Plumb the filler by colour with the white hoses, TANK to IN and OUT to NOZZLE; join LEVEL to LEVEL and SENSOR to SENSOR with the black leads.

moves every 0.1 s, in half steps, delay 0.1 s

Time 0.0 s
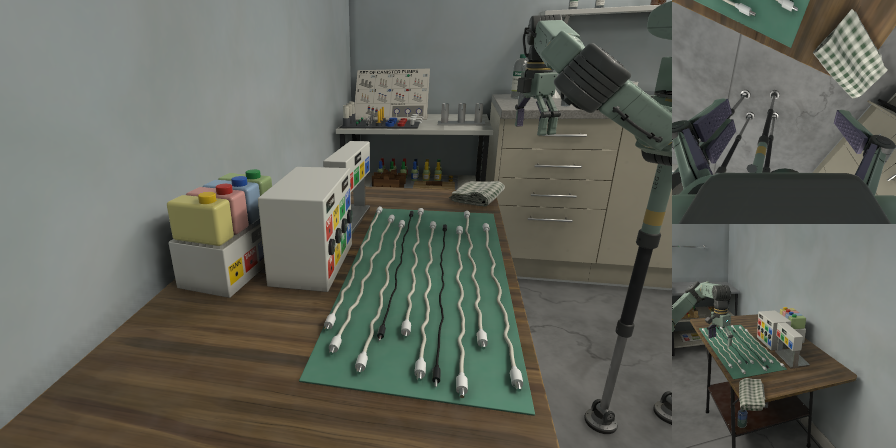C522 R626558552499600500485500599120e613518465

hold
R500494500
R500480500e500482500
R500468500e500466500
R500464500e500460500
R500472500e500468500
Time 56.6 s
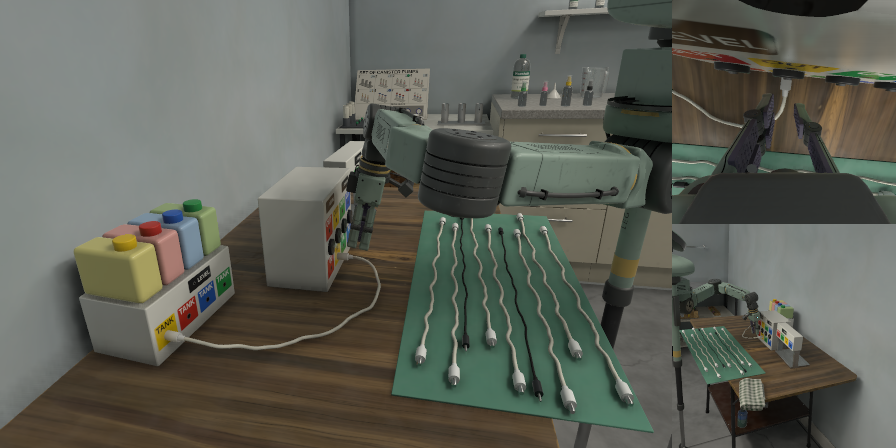C522 R507595472479598502511500599026e534535381

R523500477500464498500
R519500463500464498500
R518500449500464500500
R518500435500464500500
R517500423500464500500e536494445
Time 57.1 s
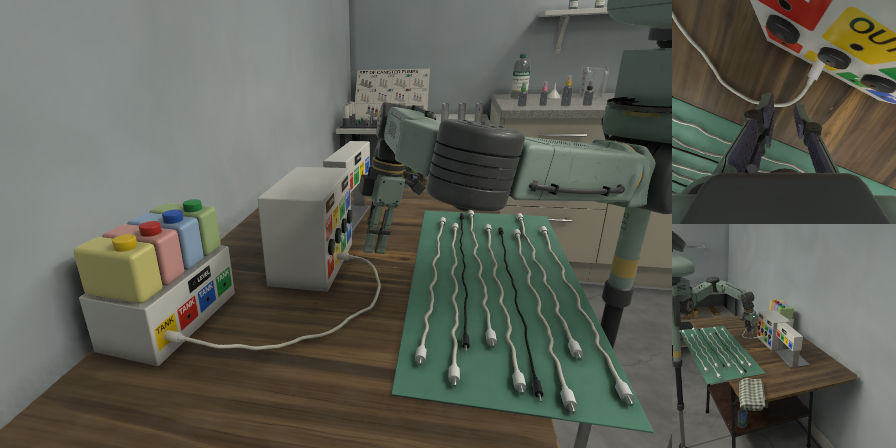C522 R513595464479598495477500597026e537532377

R515500418500466498500e542492441
R513500416500464498500e546492442
R513500418500464500500
R515500418498466500500
R517500417498464498500
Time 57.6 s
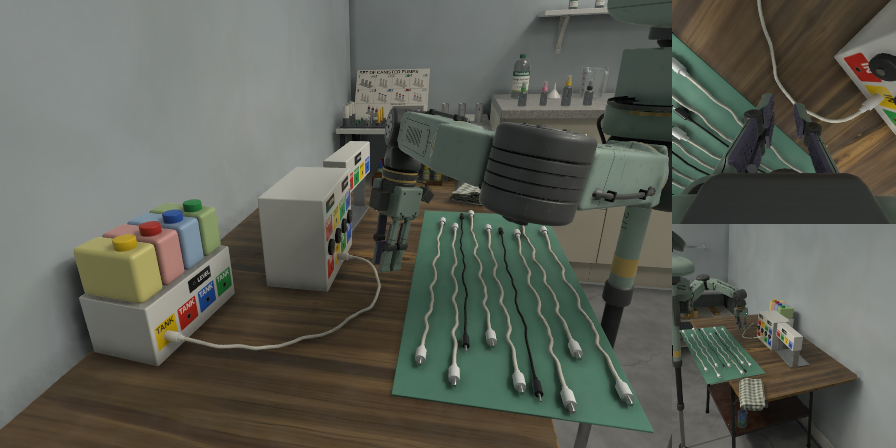C522 R517595442482598490447499584026e549531360

R515500418498464498500e556494450
R515500418500466500500e564492450
R513500418500466500500
R515500416498464500500
R515500416498464500500
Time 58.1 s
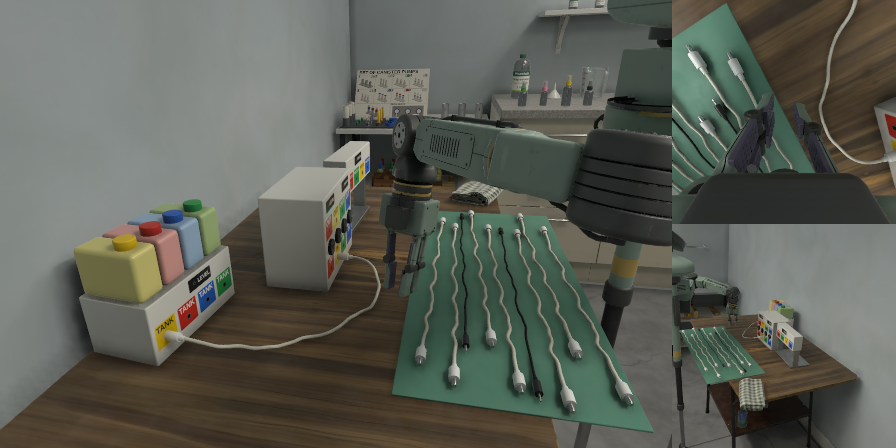C522 R522595420487598484422499563026e565531346

R515500420500464500500
R515498422500466500500e565498470
R512500428498468498500e559492474
R510500446498476498500
R505500466500486500500
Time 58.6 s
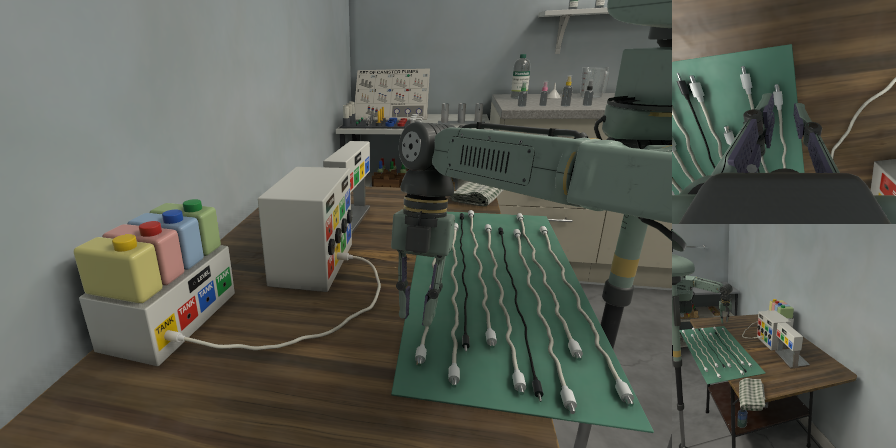C522 R526595398493598481406500535026e583531337

R502500486500494500500
hold
hold
R503526516
R509552532
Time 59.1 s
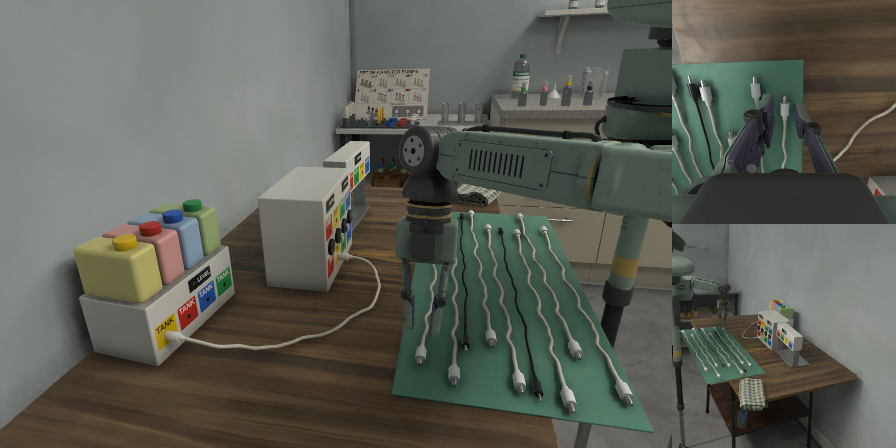C522 R527595394494598480404500528026e586531335

R511562536
R509556530e470520509
R505546520
R502534508
R500518500
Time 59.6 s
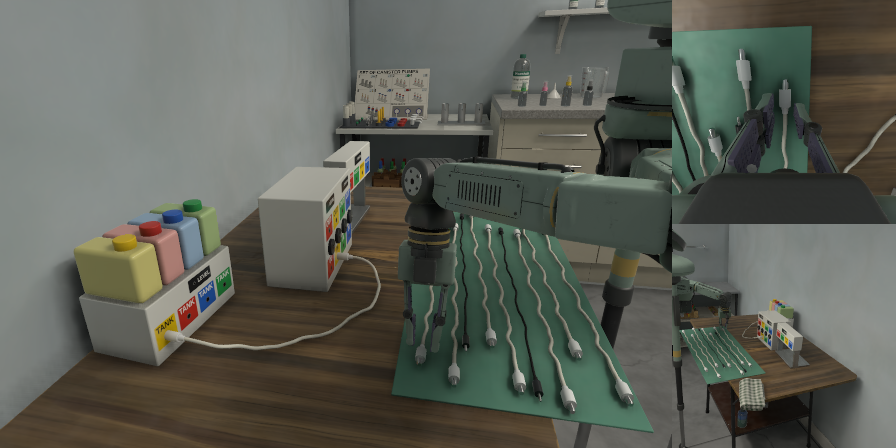C522 R528609402494598480404500528026e579537337

hold
R500500500500500500474
hold
hold
hold
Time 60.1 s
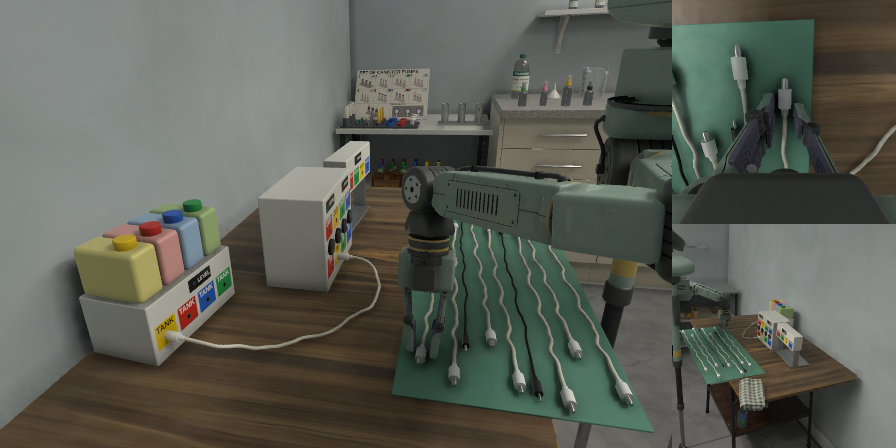C522 R529611402494598480404500528021e578539337

hold
hold
hold
hold
R500496500
